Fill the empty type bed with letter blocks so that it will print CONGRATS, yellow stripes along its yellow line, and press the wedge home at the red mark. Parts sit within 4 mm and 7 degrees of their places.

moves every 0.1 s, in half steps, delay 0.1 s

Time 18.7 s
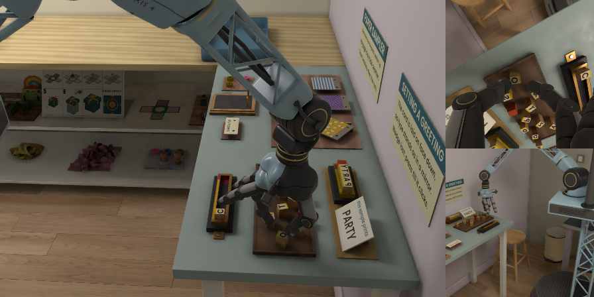C535 R527670424493600505417491554028t500473676i530625657m500524678r470625657e461520376

hold
R500498500500498498500
hold
hold
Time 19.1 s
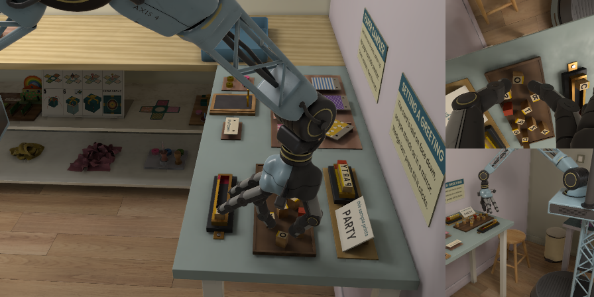C535 R528670423492600504408491538028t500473676i530625657m500524678r470625657e462522375

R500506502500504500500
R500514504500506500500
R500526502
R500532500498502500500
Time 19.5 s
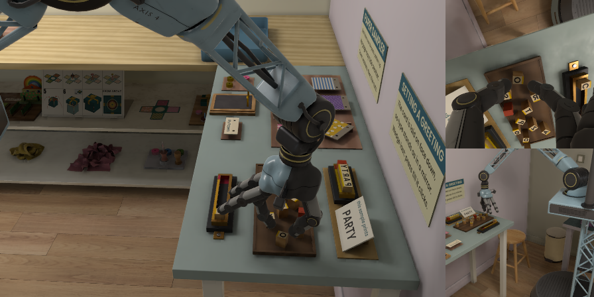C535 R528671423492600504409491540028t500473676i530625657m500524678r470625657e463523376

R500530500
R500520502500502500500t500502500m500498500
Rt500506500m500495500
R500502498m500495500
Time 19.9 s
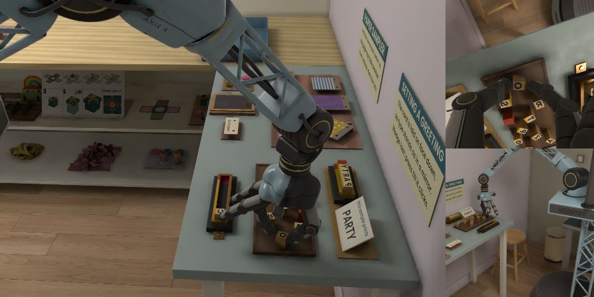C535 R528677424492600503409491541028t500473676i530625657m500524678r470625657e465526377

R500500500t500506500m500495500
Rt500502500m500499500
Rt500503499i500498502m500495498r500498502
Rt500503498i500493506m500493497r500493506
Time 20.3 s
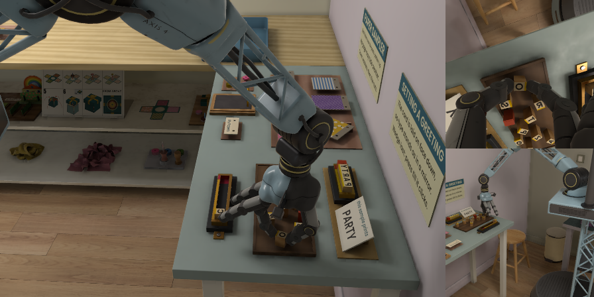C535 R528677423492600504409491541019t500478676i530625657m500521679r470625657e465526377

R500490500t500505498m500492497
R500476500i500492506m500493498r500492506
R500456500i500492506r500492506
R496446504500498500500i500492506r500492506
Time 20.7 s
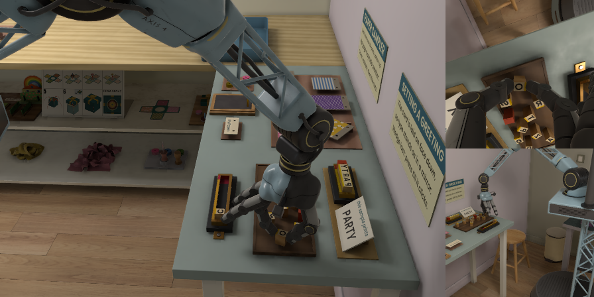C535 R528675423492600504409491541018t500478676i530618662m500520678r470618662e464525376

R476452517500490500500i500492505r500492505
R449466535500482500500i500493504r500493504
R416482560500474500500
R394492575500470502500
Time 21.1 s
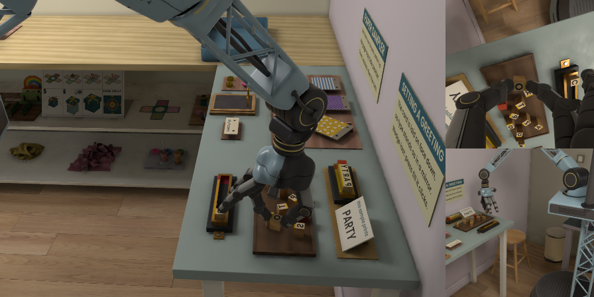C535 R523666427492600503407492536018t500479676i530608669m500520678r470608669e460517377

R384502583500470502500i500499501r500498501
R390508577500470502500
R416508558500476500500
R449508537500482500500
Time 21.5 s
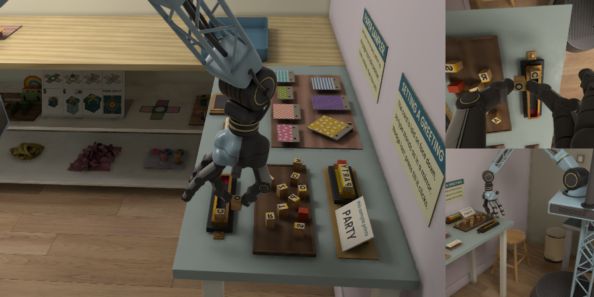C535 R502666442492600501402492515018t500479676i530606670m500520678r470606670e456509386

R478504515
hold
R500500500500500502500
hold
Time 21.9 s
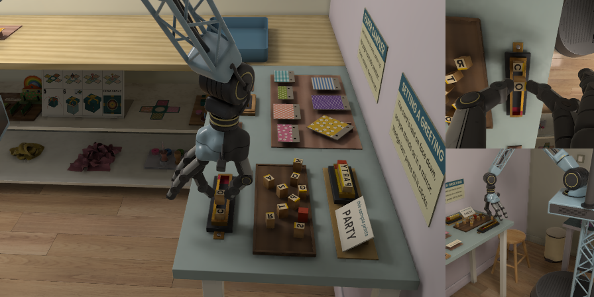C535 R495667447492600501401492507018t500479676i530606671m500520678r470605670e455508389

hold
R500502496
R500508494502500500500
R502516494
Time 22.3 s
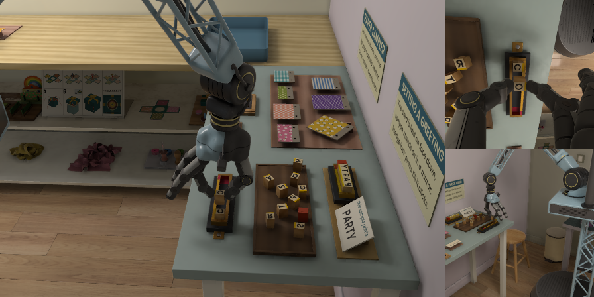C535 R495667447491600500401491507018t500479676i530606671m500520678r470605670e456508389

R502520494
R500522498
R498524500
R500524500
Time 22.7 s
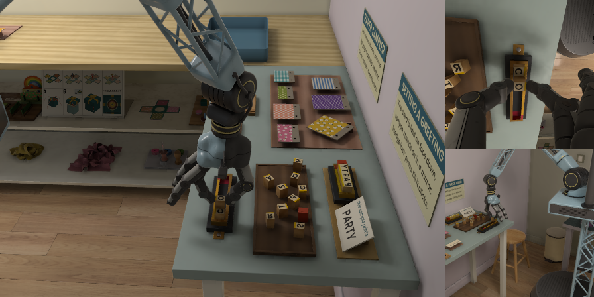C535 R495671446491600501401491507018t500479676i530606671m500520678r470605671e457511388

R500522498
R500516498500498498500
R500510498
R500504498
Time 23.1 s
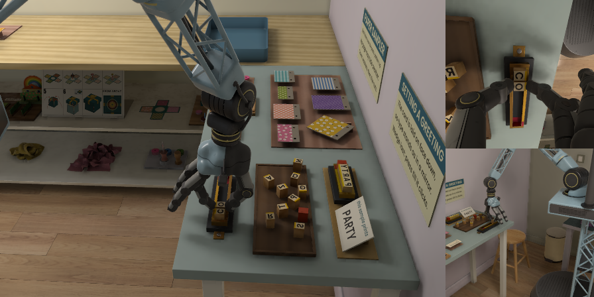C535 R495675446492600501401491507018t500479676i530606671m500520678r470605671e459513390

hold
hold
Rt500502499m500497499
Rt500501500m500499500
Rt500499500m500501500
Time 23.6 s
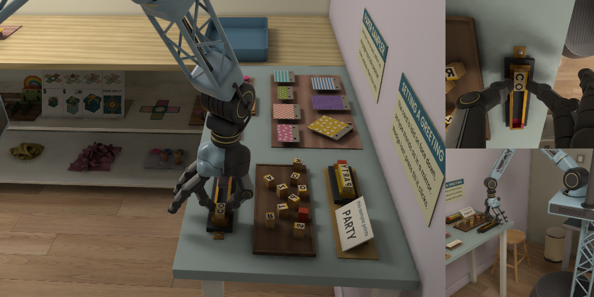C535 R495676445492600501401492506019t500478676i530606671m500521678r470605671e459513390

Rt500499500
Rt500498500m500501500
Rm500501500
Rt500496500m500504500
Ri500501499m500503500r500501499
Ri500510494r500510494
Ri500514491r500512492
R500496500i500514490r500512492
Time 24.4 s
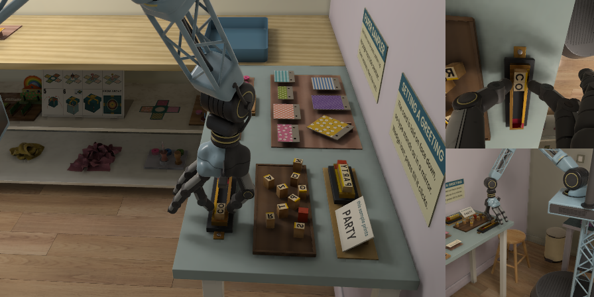C535 R495676445492600501401492506027t500474676i530608669m500524678r470607669e459513390

R500486500r500510492
R500472500i500505496r500508494
R500460500i500504497r500506495
R506462506500502500500
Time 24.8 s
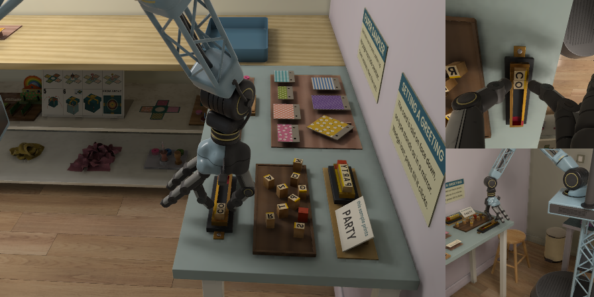C535 R495673445492600501401492506028t500473676i530622660m500525678r470621660e458512389

R516476516500504502500
R537490535500508502500
R563496558500510500500i500501499
R582498578500512500500
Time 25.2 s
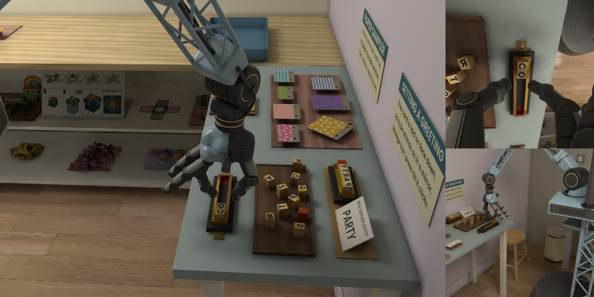C535 R498668449491600501401491509028t500473676i530624657m500525678r470624657e457510389

R596500591500512500500
R602502595500512500500
R603504597500514498500
R602506595500514498500
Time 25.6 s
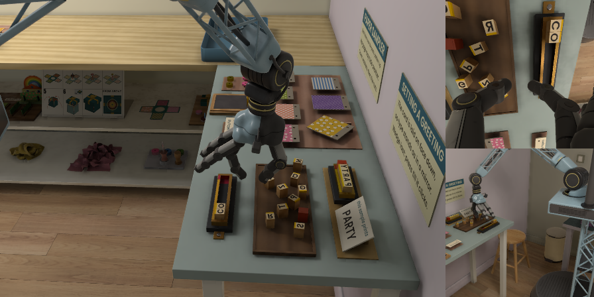C535 R517667466491600502402491517028t500473676i530625657m500525678r470624657e466522400

R602508595500512498500
R594508586500512498500
R578508574500512498500
R557508551500510498500
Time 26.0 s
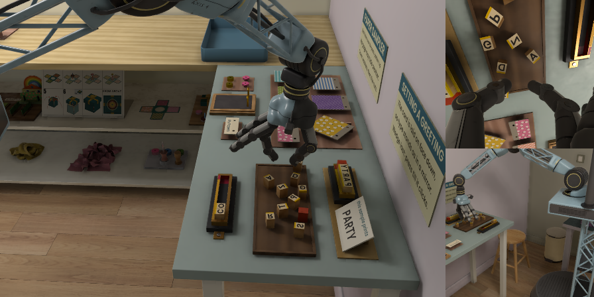C535 R537669485490600502404490527028t500473676i530625657m500525678r470624657e473538415

R533506529500506496500
R516502512
hold
hold
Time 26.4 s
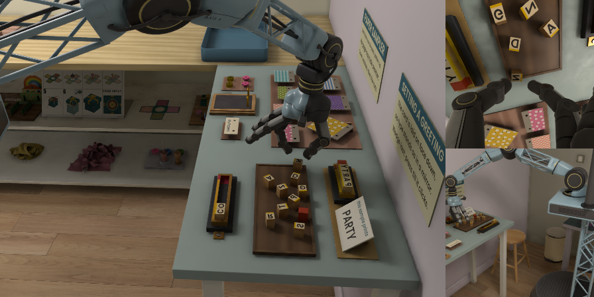C535 R545670492491600502405491531028t500473676i530625657m500525678r470624657e475546423

hold
R500506494
R500514490
R500526490
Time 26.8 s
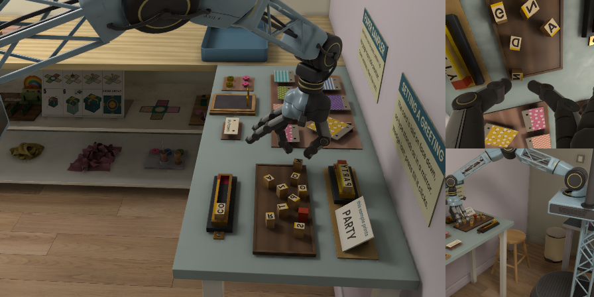C535 R545670492492600503405492531028t500473676i530625657m500525678r470624657e475546423

R500530496
R500528498
R500520500t500502500m500498500
R500510500t500506500m500494500
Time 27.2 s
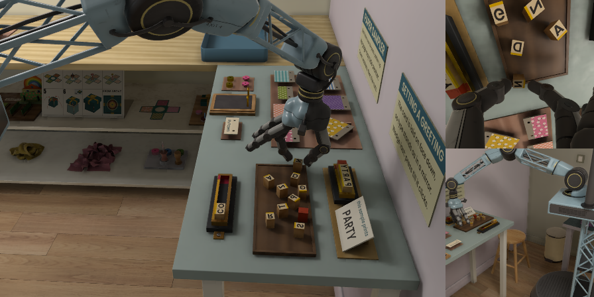C535 R545675491492600503405491531028t500473676i530625657m500525678r470624657e476549422

hold
R500500500t500506500m500494500
Rt500501500m500499500
Rt500503499i500498502m500494498r500498502
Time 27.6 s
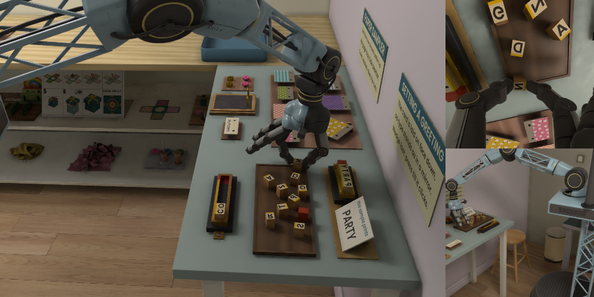C535 R545677491492600503405492531019t500478676i530625657m500520679r470624657e476550423

R500498500t500504498i500493506m500493497r500495505
R500490500t500505498m500492497r500493506
R500478500i500492506r500492506
R500460500i500492506r500493506
